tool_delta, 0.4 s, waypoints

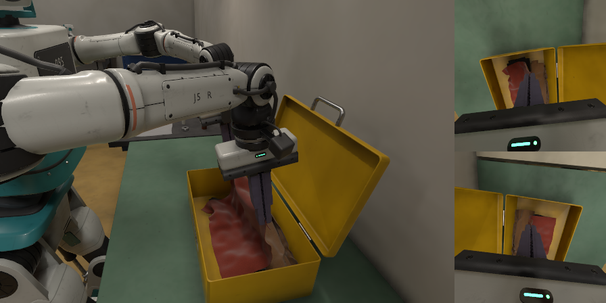R 79 344 393, 18 98 4, -96 18 -22, 3. L 25 343 622, 18 98 4, 96 -18 23, 3. Base. Camera 511, 1 46 89, 100 -3 0

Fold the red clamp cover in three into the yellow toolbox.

R500521512494499499501 L500479512506500500497 B500500500
